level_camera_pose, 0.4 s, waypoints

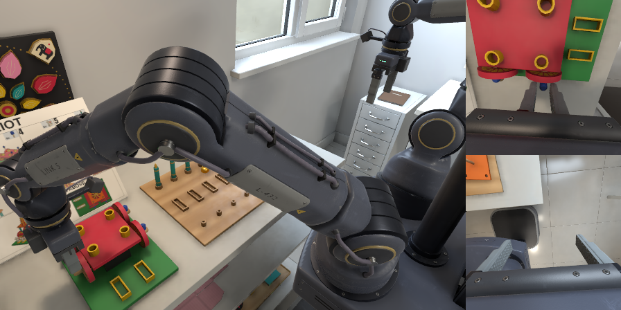R 443 338 829, 0 100 0, 71 0 71, 110. L -306 514 364, 0 100 0, 71 0 -71, 21. Base. Camera 600, 1 57 82, 100 -3 0
R611584457500600500571500571110 L423629341500600500571500429021 B500500500

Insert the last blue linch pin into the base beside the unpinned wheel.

L423625341500600501571500430021
